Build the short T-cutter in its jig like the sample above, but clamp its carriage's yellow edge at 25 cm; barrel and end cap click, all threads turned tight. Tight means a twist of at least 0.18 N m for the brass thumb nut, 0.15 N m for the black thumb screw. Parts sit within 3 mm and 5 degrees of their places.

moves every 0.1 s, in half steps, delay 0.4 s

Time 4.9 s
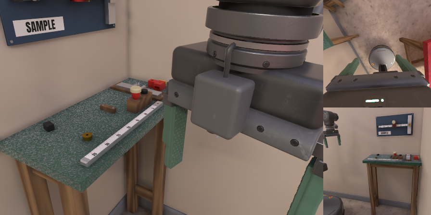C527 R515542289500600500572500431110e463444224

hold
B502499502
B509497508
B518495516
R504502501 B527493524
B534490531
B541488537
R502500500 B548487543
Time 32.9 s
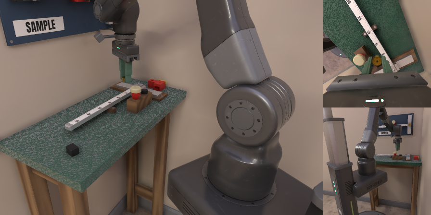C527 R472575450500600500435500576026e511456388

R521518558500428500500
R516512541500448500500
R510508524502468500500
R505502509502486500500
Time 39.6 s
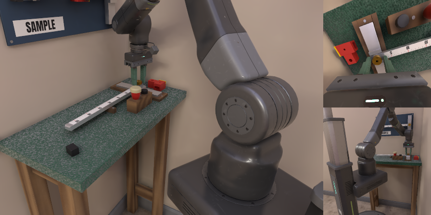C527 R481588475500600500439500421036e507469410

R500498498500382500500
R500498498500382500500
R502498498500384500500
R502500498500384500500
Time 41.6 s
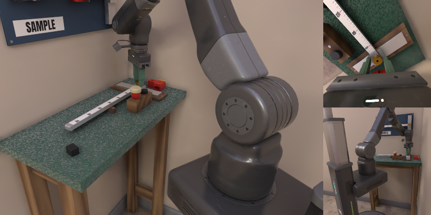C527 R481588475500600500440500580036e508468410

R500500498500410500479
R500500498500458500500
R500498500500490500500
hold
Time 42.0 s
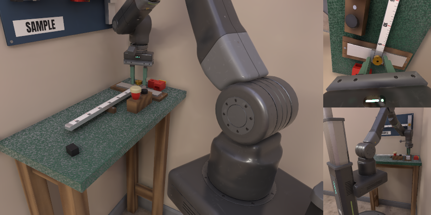C527 R481588475500600500400500503036e508468410

hold
hold
R500498500500526500500
R500498500500574500500
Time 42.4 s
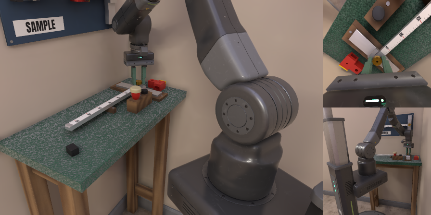C527 R481588475500600500407500462027e507469410

R502498500500608500500
R502498500502618500500
R502498498502618500500
R502498498500616500500
R502498498500616500500
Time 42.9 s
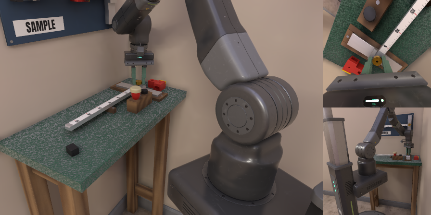C527 R481588475500600500401500487027e507469410

R502498500500616500500
R502498498500616500500
R502498498500618500500
R502498498500618500500
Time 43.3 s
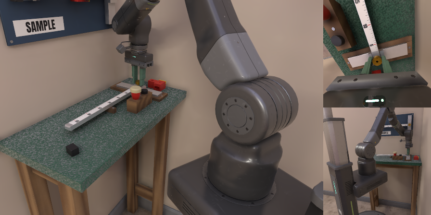C527 R481588475500600500428500570027e507469410

R502498498500616500500
R503498496500616500500
R503498496500616500500
R503498496500616500500
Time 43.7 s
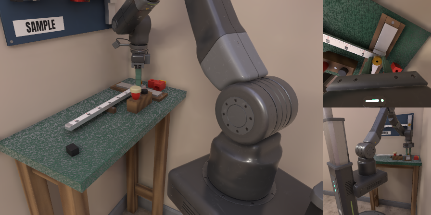C527 R481588475500600500510500600027e507469410

R503498496500618500500
R503498496500618500500
R503498496498616500500
R501498496498616500500
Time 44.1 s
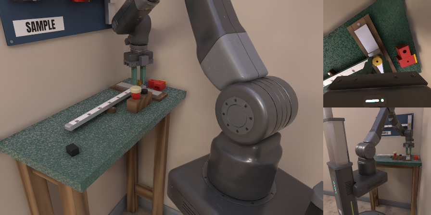C527 R481588475500600500584500555027e507469410

R500498498500616500500
R500498498500616500500
R500498498500616500500
R500498498500618500500
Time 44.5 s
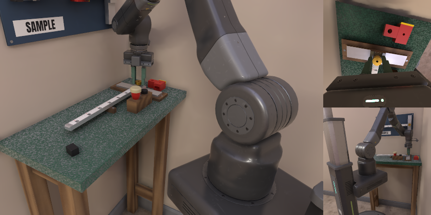C527 R481588475500600500595500469027e507469410

R500498498500618500500
R500498498500616500500
R500498498500616500500
R500498498500590500500
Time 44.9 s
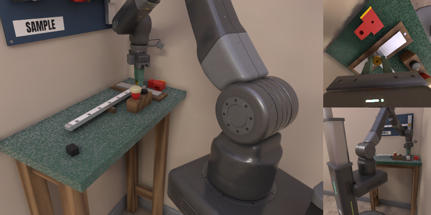C527 R481588475500600500535500406027e508469410

R500498500500542500500
hold
hold
R500498500500500500510
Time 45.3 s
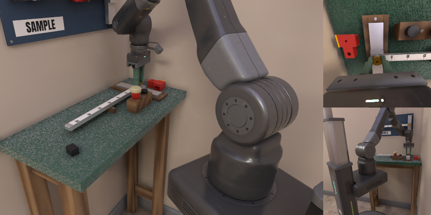C527 R481588475500600500448500414027e508469410

hold
hold
hold
hold
hold
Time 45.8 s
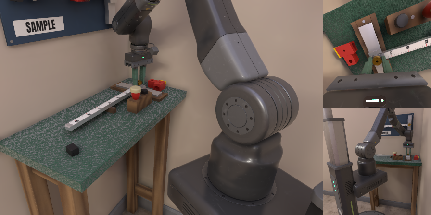C527 R481588475500600500433500426027e508469410

R503498496500492500500
R503498496500450500500
R502500498500406500500
R500500500500386500500
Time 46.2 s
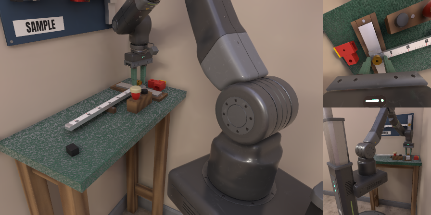C527 R481588475500600500433500426037e507469410

R500498500500384500500
R500498498500384500500
R502498498500382500500
R502498498500382500500
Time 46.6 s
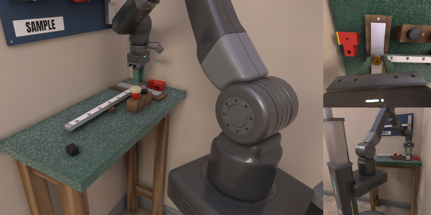C527 R481588475500600500476500403037e508469410

R502498498500384500500
R500500498500384500500
R500500498500384500500
R500498498500384500500
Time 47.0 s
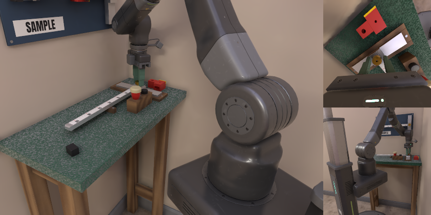C527 R481588475500600500561500421037e507469410

R502498498500384500500
R502498498500382500500
R500498500500382500500
R500498500500384500500
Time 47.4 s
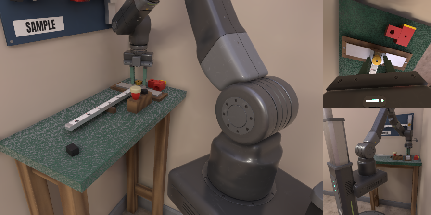C527 R481588475501600500600499498037e507469410

R500500498500384500500
R502500498500384500500
R502498498500384500500
R500498498500384500500
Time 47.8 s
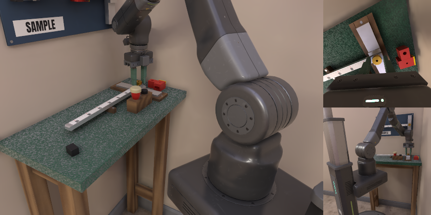C527 R481588475500600500563500577037e507469410

R500498498500384500500
R500498498500382500500
R502498498500382500500
R502498498500384500500
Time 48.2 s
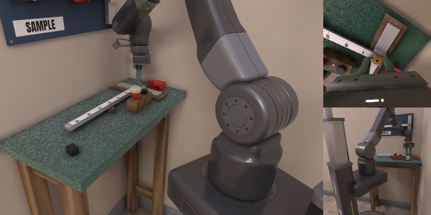C527 R481588475500600500480500598037e507469410

R500500498500384500500
R500500500500384502500
R500498500500392502479
R502498498502432500500
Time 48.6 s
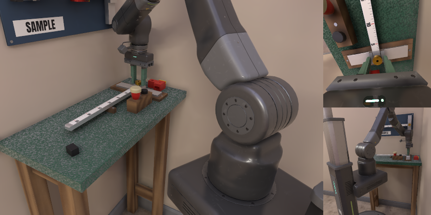C527 R481588475500600500411500545037e507469410

hold
hold
hold
hold
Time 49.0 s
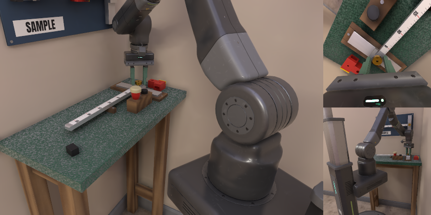C527 R481588475500600500406500466037e508469410

R500498500500508500500
R500498500500550500500
R500498498500594500500
R502498498500612500500
R502498498500616500500
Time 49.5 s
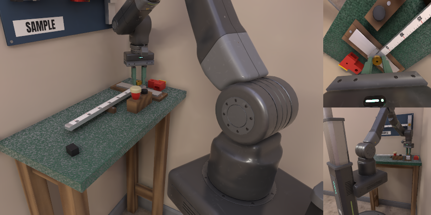C527 R481588475500600500408500462027e508469410

R502498498500618500500
R500498498500616500500
R500498498500616500500
R502498498500618500500
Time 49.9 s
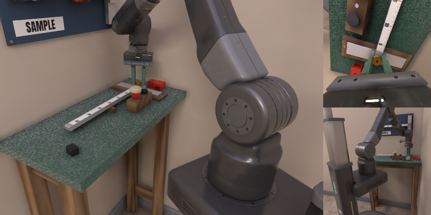C527 R481588475500600500402500520027e507469410

R502498498500618500500
R502498498500616500500
R502498498502616500500
R502498498502616500500
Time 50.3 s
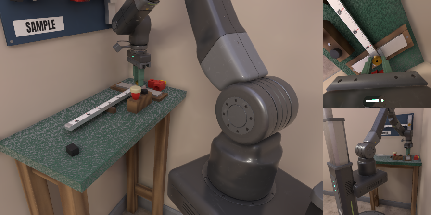C527 R481588475500600500455500589027e507469410

R502498498500616500500
R502498498500618500500
R502498498500618500500
R502498498500616500500
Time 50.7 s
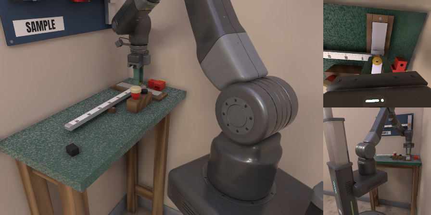C527 R481588475500600500541500591027e507469410

R500498498500616500500
R500498498500618500500
R500498498500618500500
R500498498500616500500
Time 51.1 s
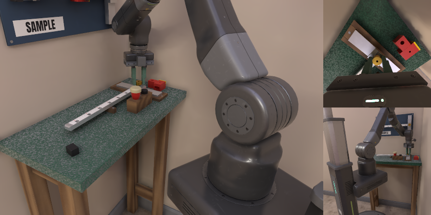C527 R481588475500600500597500524027e507469410

R500498498500616500500
R500498498500616500500
R500498498500616500500
R500498498500618500500
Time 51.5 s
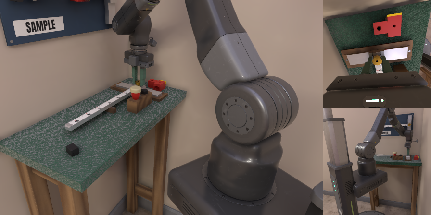C527 R481588475500600500579500439027e507469410

R502498498500618500500
R502498498500608500500
R500498498500566500500
R500498498500522500500
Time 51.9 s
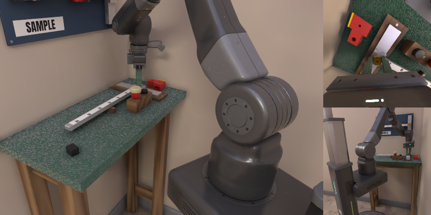C527 R481588475500600500502500400027e507469410

R500498498500504500500
hold
hold
R502498498500500500510
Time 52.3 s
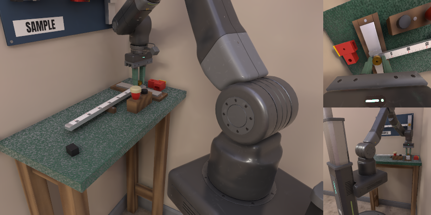C527 R481588475500600500435500424027e507469410

hold
hold
hold
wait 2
R500498500500492500500
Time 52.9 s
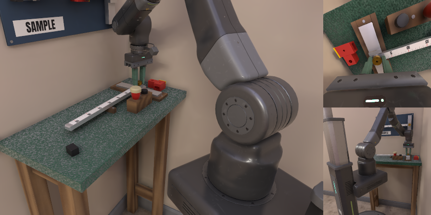C527 R481588475500600500433500426027e507469410

R500498498500450500500
R500500498500406500500
R500500498500386500500
R500498498500384500500
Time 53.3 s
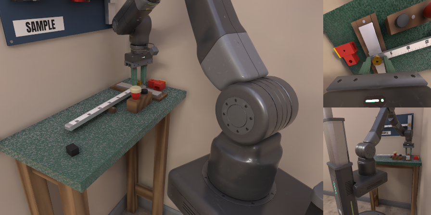C527 R481588475500600500434500425037e507469410

R502498498500384500500
R502498498500384500500
R502498500500384500500
R500498500500382500500
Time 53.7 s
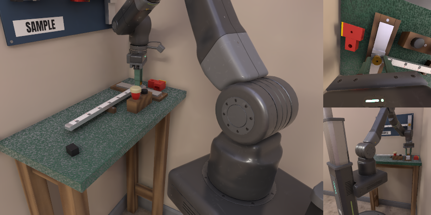C527 R481588475500600500498500400037e507469410

R500500498500382500500
R500500498500384500500
R502498498500384500500
R502498498500384500500
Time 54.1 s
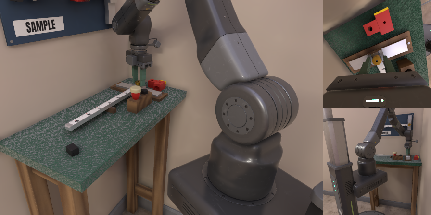C527 R481588475500600500577500436037e507469410

R500498498500384500500
R500498498500382500500
R500498498500382500500
R502500498500384500500
